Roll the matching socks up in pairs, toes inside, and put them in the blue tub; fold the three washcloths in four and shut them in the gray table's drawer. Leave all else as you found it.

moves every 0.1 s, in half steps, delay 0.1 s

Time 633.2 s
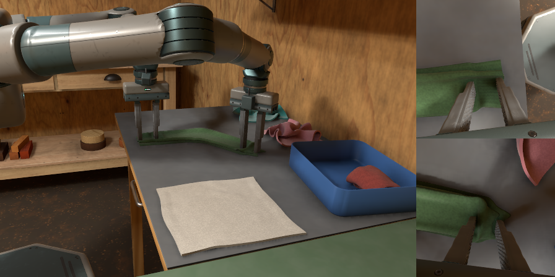C521 R533600494500600500584500445037e488514423 L455600509500600500406500467037e422518586

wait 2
L496482500
L496464500500500500505
L494450501498498501500e494470505
L494446505497494499500
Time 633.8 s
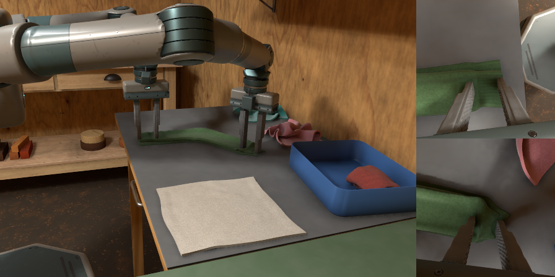C521 R533600494500600500584500445037e488514423 L455597509500600500406500467042e422516586

L485446520495488498500
L474446539491482495504
L461446564491478495500
L451448584489478494500
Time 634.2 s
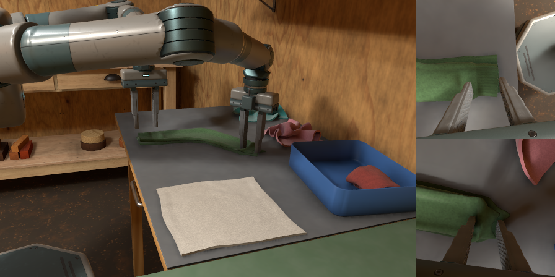C521 R533600494500600501584500445037e488514423 L453589513502600497408501461046e417510594

L440450598489478496500e421478616
L433454608489476496504e408478620
L431458609491476495500
L434462605491476495500
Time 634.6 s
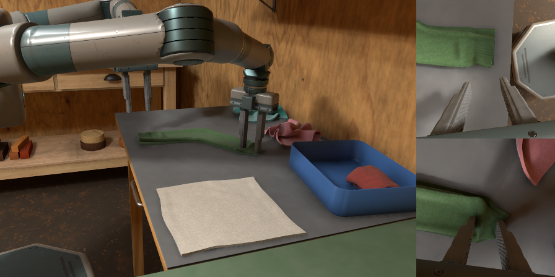C521 R533600494500600500584500445037e488514423 L444581529506599492414501449050e403506614

L436468600491478495500
L438470595494480496500
L441474591494482496500
L441474591494482496500
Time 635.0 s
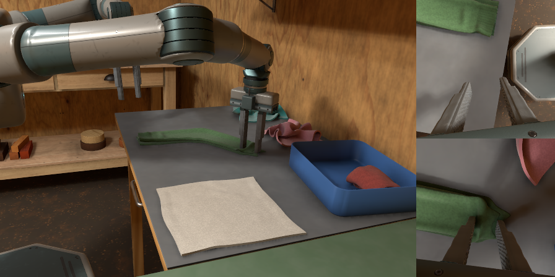C521 R533600494500600500584500445037e488514423 L434575545510599488421501438050e385506630

L441476591494482496500e382506574
L439478592494482496500e375504569
L439480592496482495500
L439482592496482495500
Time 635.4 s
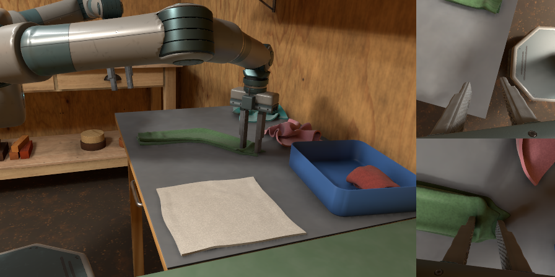C521 R533600494500600500584500445037e488514423 L424572560515598485428500431050e365506642

L437486593495482494500
L439488588496484495500
L454494563497488497500
L474496534
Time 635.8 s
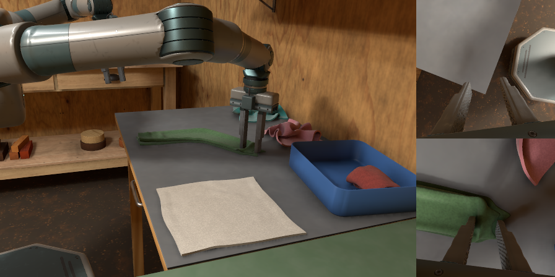C521 R533600494500600500584500445037e488514423 L415569575520597484435500424050e344510649

hold
hold
R497500499
hold
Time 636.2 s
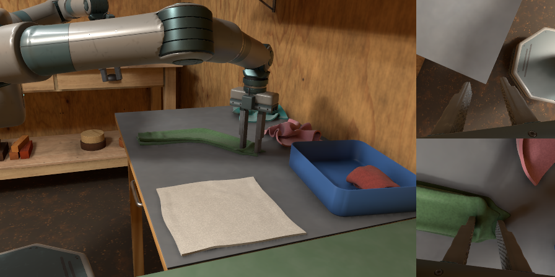C521 R533600494500600500584500445037e488514423 L413569578520597484436500423050e341511650

R500500500501502502500
R505502502504506505500
R509502505506508508500
R508502503506508508500
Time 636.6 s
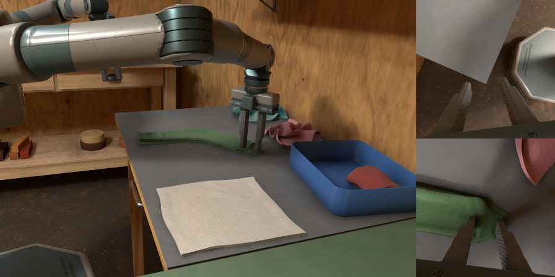C521 R533600494498600502582503443037e489515423 L413569578520597484436500423050e341511650

R505502502504506505493
R503500501501504502500
R500500500499502498495
R499500503
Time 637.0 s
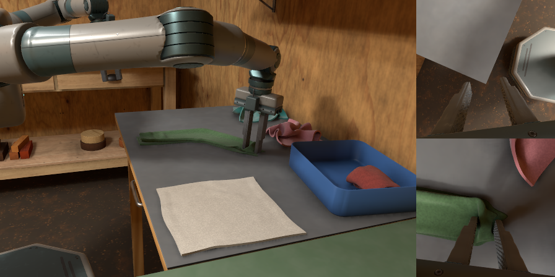C521 R534600494495600503581506441025e489516424 L413569578520597484436500423050e341511650

R498500501499500498495
R497500503499500498500
R496500502498500496495
R495500504
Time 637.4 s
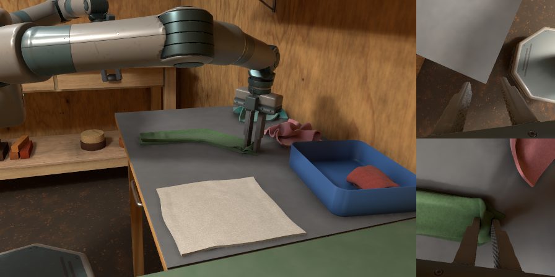C521 R534600495496600503581505441015e489515424 L413569578520597484436500423050e341511650

R495500503498500496495
R493502503
R493502503499500498497
R491500504499500498500
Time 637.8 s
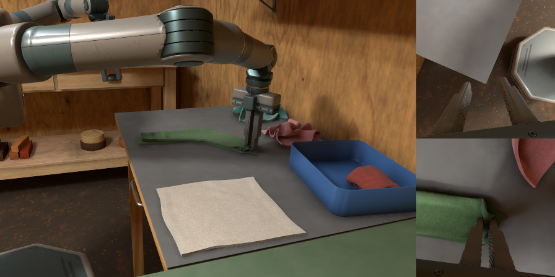C521 R533600496497600502581503441005e489515424 L413569578520597484436500423050e341511650

R489500505499500498495
R485500507499500498500
R487500506499500498500
hold
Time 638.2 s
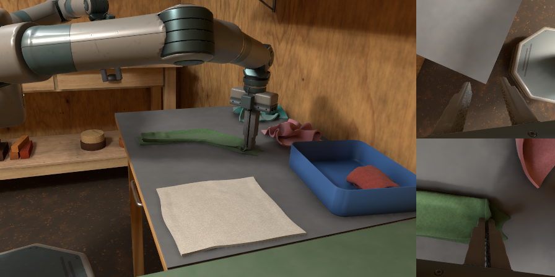C521 R532600496498600501581502441003e489514424 L413569578520597484436500423050e342511650

hold
R496502500
hold
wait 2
R499496498497500497510
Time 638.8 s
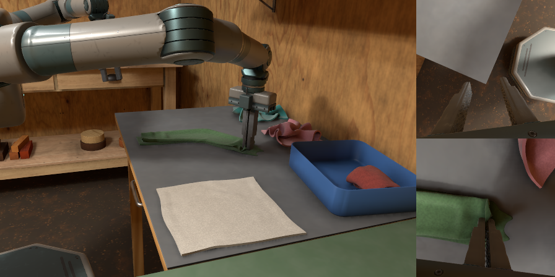C521 R531600497499600501581502441003e489514424 L413569578520597484436500423050e341511650

R501494497495500494516
R503492497
R504492494498500496509
R507494492500500500500
